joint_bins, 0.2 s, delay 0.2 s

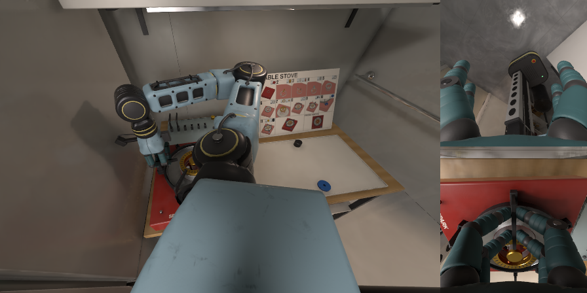R joints 78 104 -73 139 97 -93 109, 288 -356 989, -4 -1 -100, 30 -96 0, 0, tips 19 -8 130, 19 8 130, -19 9 130, -19 -7 131. L joints 77 141 -46 133 -61 110 -34, 156 459 1133, -4 7 -100, 83 -55 -8, 112, tips 19 66 131, 19 -66 131, -19 -66 131, -19 66 131. Torso joints 695. Base. Head -83 48. Camera 60 -79 1394, 8 -67 -74, -99 -12 0

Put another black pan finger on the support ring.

128 129 128 128 128 128 128 0 128 128 128 128 128 128 128 128 128 128 128 128 128 128 128 128 128 128 128 255 128 128 128 128 128 128 128 128 128 128 128 128 128 128 128 128 128 128
